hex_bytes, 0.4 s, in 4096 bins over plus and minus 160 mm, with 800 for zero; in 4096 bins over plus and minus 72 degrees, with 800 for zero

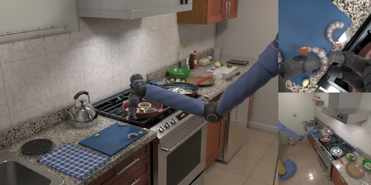R -69 788 1813, -16 98 11, 5 -11 99, 12, tips 0 -19 158, 15 14 160, -15 15 160. Base. Camera 1780, -1 32 95, 100 3 0

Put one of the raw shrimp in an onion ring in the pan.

857BFD72975D82E7FCFFF800800800800800800800800800800800800
